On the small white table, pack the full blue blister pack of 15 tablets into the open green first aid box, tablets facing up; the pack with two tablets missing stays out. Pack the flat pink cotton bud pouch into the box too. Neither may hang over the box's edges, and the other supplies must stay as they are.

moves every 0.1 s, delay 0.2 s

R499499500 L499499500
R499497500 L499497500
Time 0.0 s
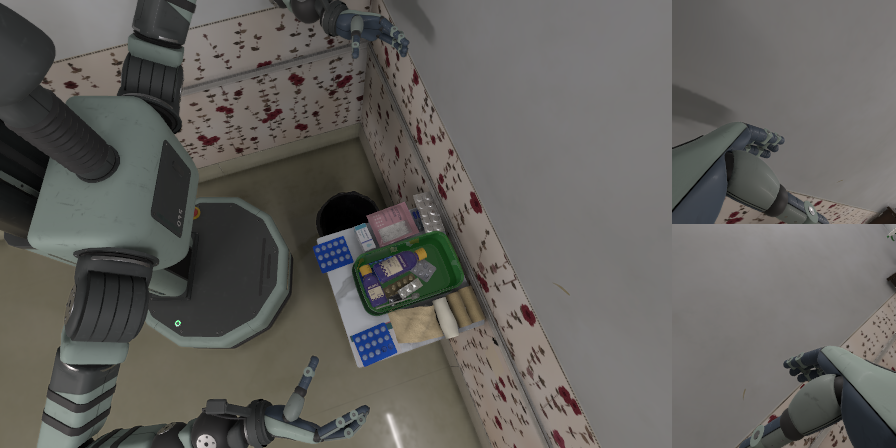C571 R497649235567492574571481433081t513490603i518589604m503590605r489590602e381683204 L518642384528491404404496472081t513510603i518411604m503411605r489410602e437602422

R499490500e501491500 L499490500e500491500
R499482500e500482500 L499482500e501483500
R499475501e501476499 L499475500e500477500
R499474500e501476498 L499474500e499476499
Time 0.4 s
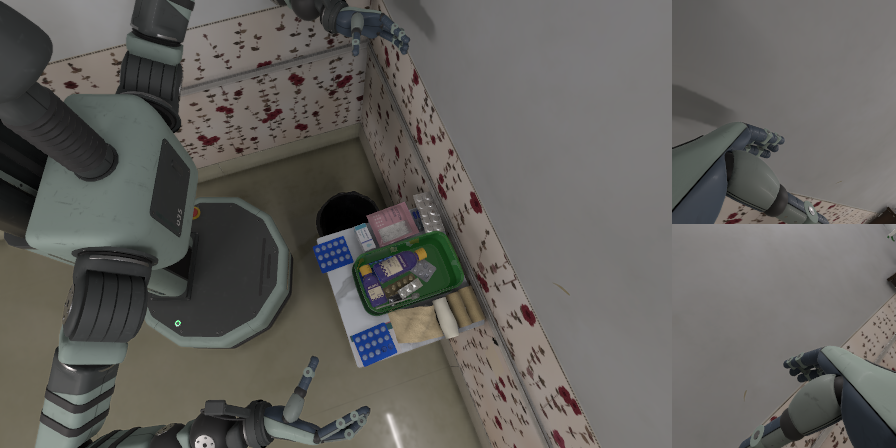C571 R497646235567492574571481433081t513490603i518589604m503590605r489590602e382681204 L518638384528491404404496472081t513510603i518411604m503411605r489410602e437601421

R499474500e501477499 L499474500e499477499
R499478500e500478500 L499478500e500479500
R499480500e500480500 L499480500e501480501
R499484500e499482502 L499485501e503483502
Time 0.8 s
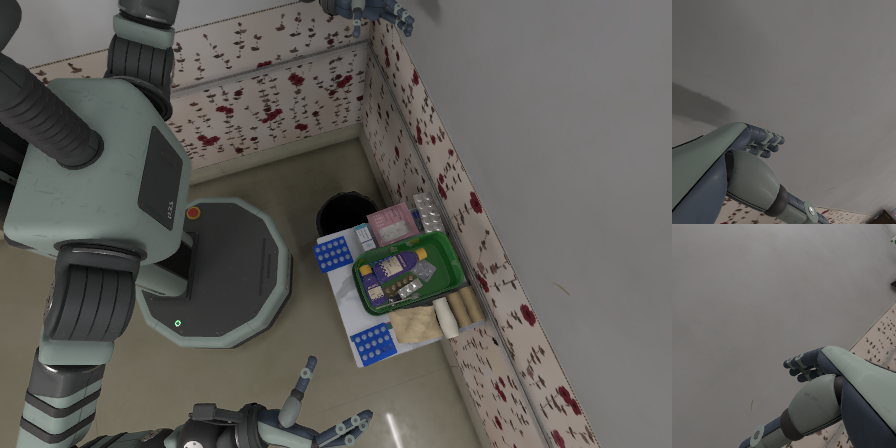C571 R497634235567492574571481433081t513490603i518589604m503590605r489590602e382669204 L518627384528491404404496472081t513510603i518411604m503411605r489410602e437588421

Re499489502 L499492500e503490502
L499498500
hold
hold
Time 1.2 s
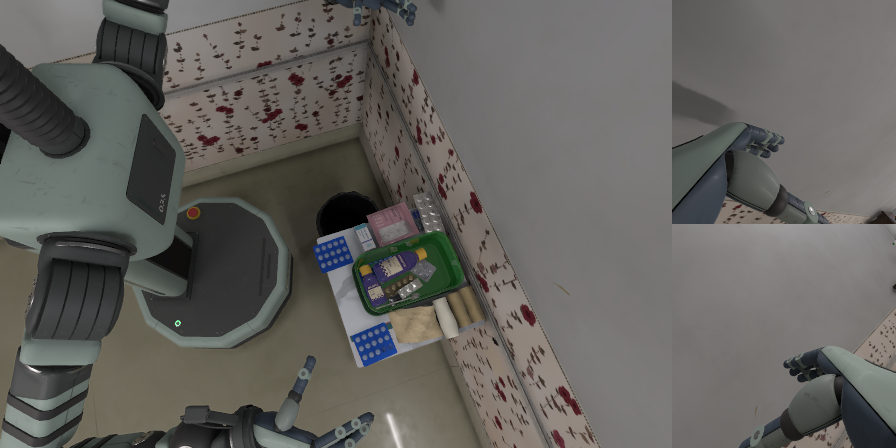C571 R497631235567492574571481433081t513490603i518589604m503590605r489590602e381664204 L518623384528491404404496472081t513510603i518411604m503411605r489410602e437583422

hold
L497504497502500499500t500499500i500501500m500501500r500502500
L495510492505500497500t500496501i500504501m500505500r500505500
L492519485508499495500t500492501i500508501m500508500r500508500e501507506
L488526479512499494500t500490501i500510501m500510500r500510500e502510508
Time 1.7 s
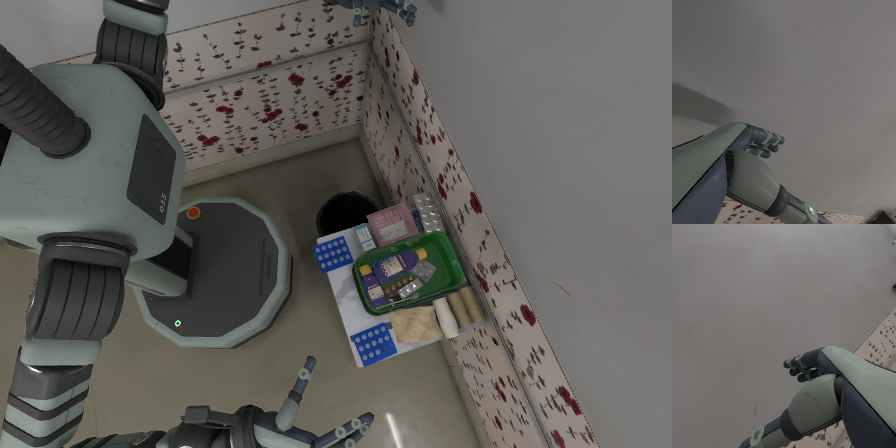C571 R497630235567492574571481433081t513490603i518589604m503590605r489590602e381664204 L517624383528493404404497472081t513510603i518412605m503411605r489411602e438584422

L485534473515499493500t500489500i500511500m500511500r500510500
R499499500 L484539470517498492500t500489500i500510500m500511500r500511500e513519507
L483541468518498491500t500495500i500501500m500504500r500505500e512527511
L482541467518499490500t500494500i500503500m500502500r500506500e516532510
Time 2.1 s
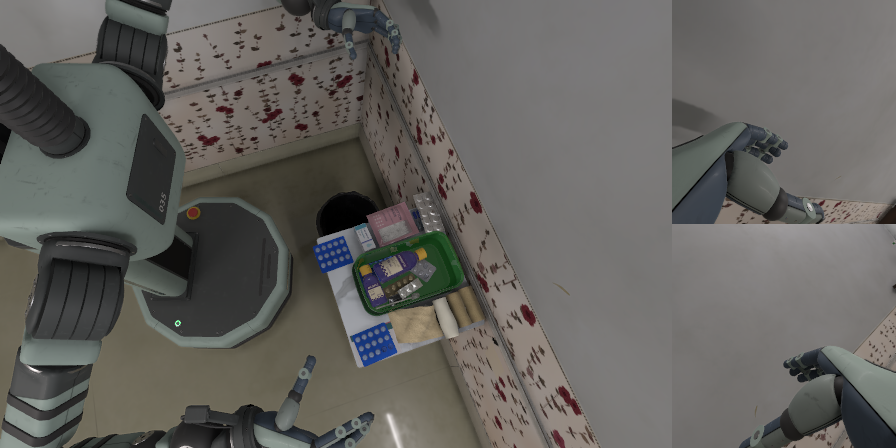C571 R496630235567492574571481433081t513490603i518589604m503590605r489590602e381664204 L513635375529505404405509471065t513499605i518423606m503422605r490422602e440587424

L482541467519499490500t500498500i500501500m500501500r500501500e521537507
L483542467519498490500t500496500i500504500m500505500r500504500e520546509
L483542467519498490500t500501500i500501500m500502500e522553505
L483542468519499491500t500495500i500502500
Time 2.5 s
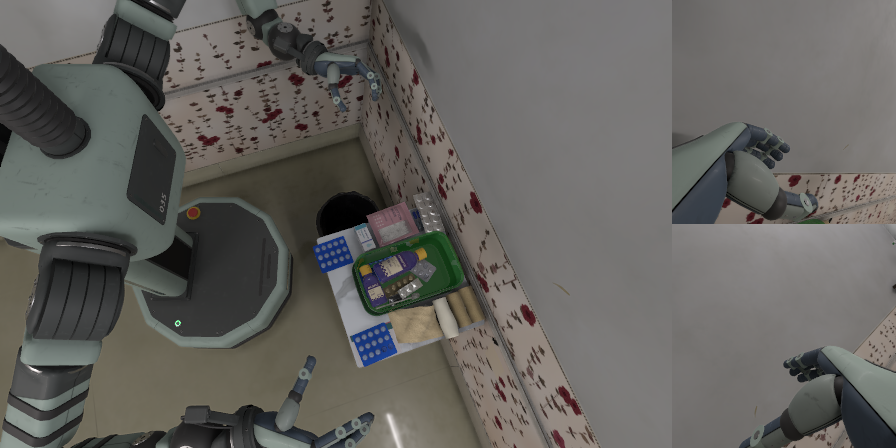C571 R497630235567492574571481433081t513490603i518589604m503590605r489590602e381664204 L506656359534529410408531475052t513492605i518428606m503427605r490429602e449606429

L483541468518499491500t500499500i500501500m500501500
L483540468517499491500i500499500m500501500e522564484
L483540469517498492500t500496500i500503500m500503500e511570485
L482541469518498491500t499500500i500502500m500502500e503573482
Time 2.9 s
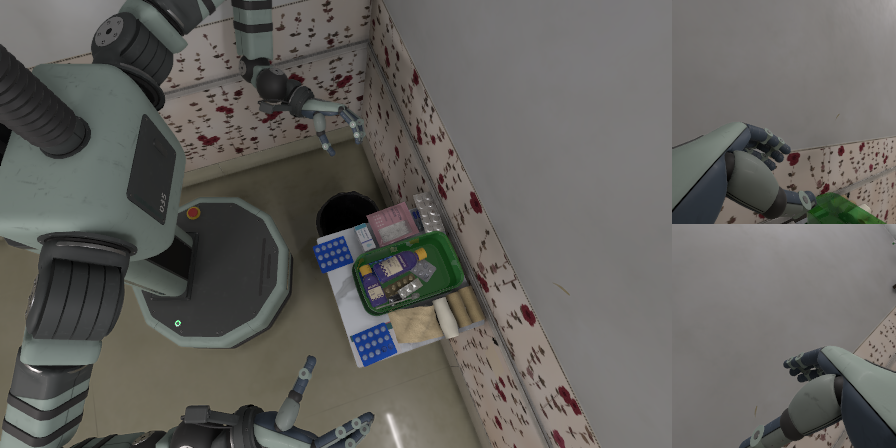C571 R497630235567492574571481433081t513490603i518589604m503590605r489590602e381664204 L499674345541546421414549484047t513489605i518430606m503430605r490431602e460632425

L482541469518499491500t500497500m500501500e492573479
L482543467518499491500t500502500e482574477
L482543467518498491500e475571472
L482544466519498491500e471564467
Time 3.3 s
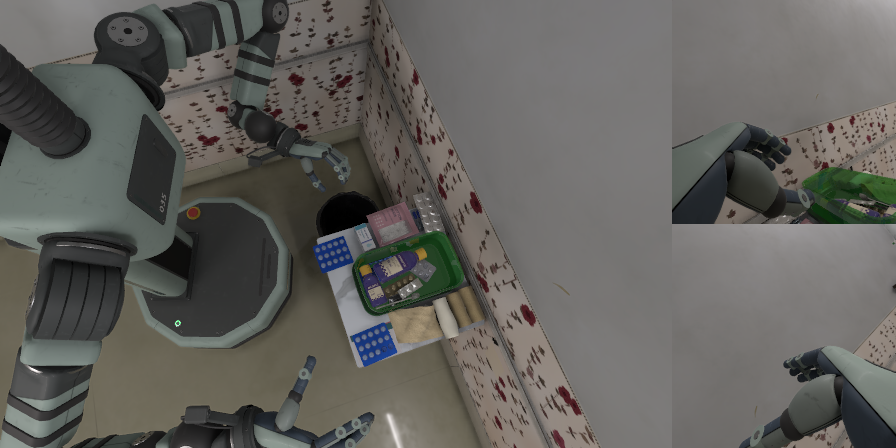C571 R497630235567492574571481433081t513490603i518589604m503590605r489590602e381664204 L492692332549559436421562497043t513488605i518431606m503432605r490431602e457663416

L482543467519498491500e470554464
L482543467518499491500e466547463
L483540470516499492500e464539466
L485535473515499493500e465531468
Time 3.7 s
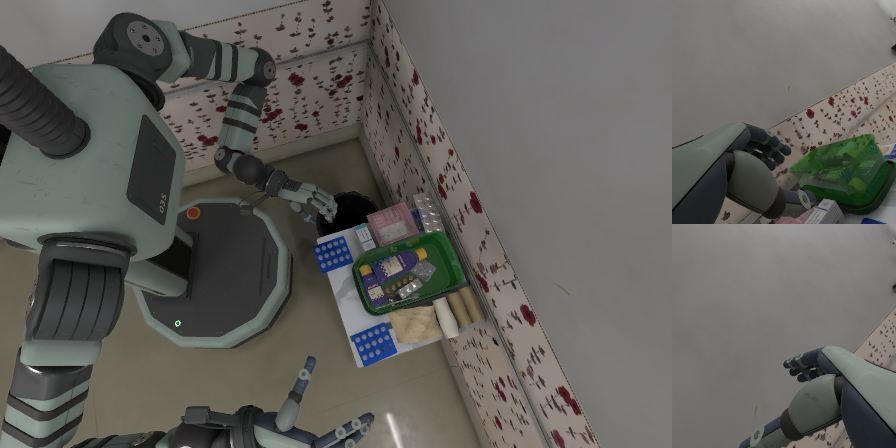C571 R497630235567492574571481433081t513490603i518589604m503590605r489590602e381664204 L485711318559567455430570513045t513489605i518431606m503432605r490431602e444687401

L489526480511499494500e471521475
L492517487507499496500e478513484
L495509494504500498500e487507492
L498503499
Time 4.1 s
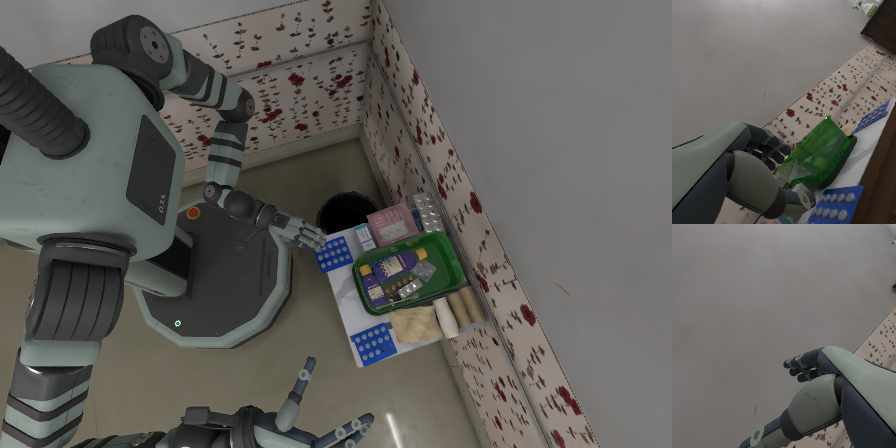C571 R497630235567492574571481433081t513490603i518589604m503590605r489590602e381664204 L480725308566568469437573526045t513489605i518431606m503432605r490431602e432697390

L500500500
hold
hold
L499504501499500499500e494502499
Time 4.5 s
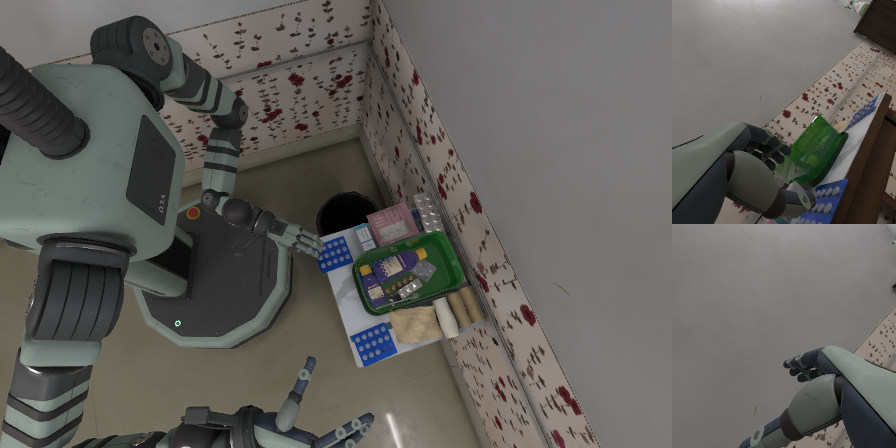C571 R497630235567492574571481433081t513490603i518589604m503590605r489590602e381664204 L480727307567568470438573528045t513489605i518431606m503432605r490431602e430698390

L500511501498500497500e488504498
L501521500497500494500e485506492
L502530500496501491500e486508482
L504531501496501491500e486507479
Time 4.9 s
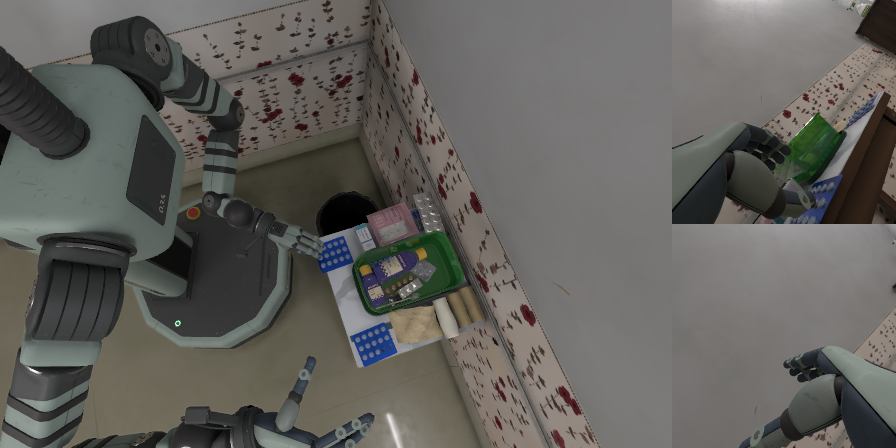C571 R497630235567492574571481433081t513490603i518589604m503590605r489590602e381664204 L480731307570564469441577526045t513489605i518431606m503432605r490431602e426699388

L507526502497501493500e486506480
L509520503498500496500e491504484
L509513504e497502490
L506509503
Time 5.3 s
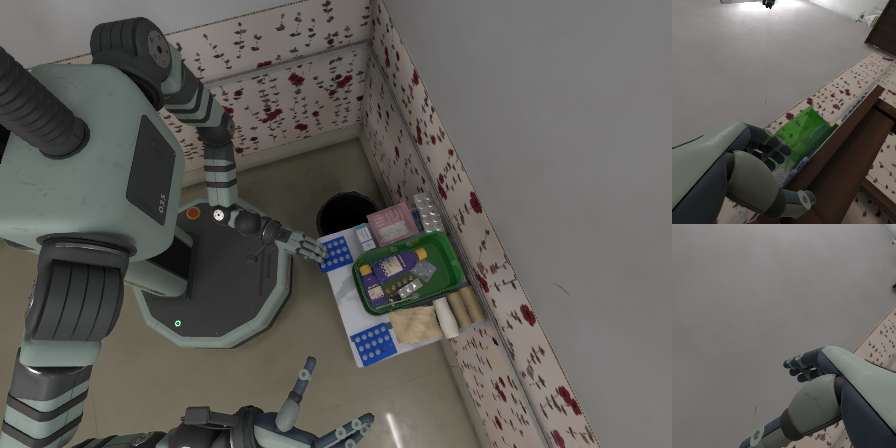C571 R497631235567492574571481433081t513490603i518589604m503590605r489590602e381664204 L483743307576555465450584523045t513489605i518431606m503432605r490431602e421702380

L501508502
L496506499
L492504498
L491501498i500501500m500505500
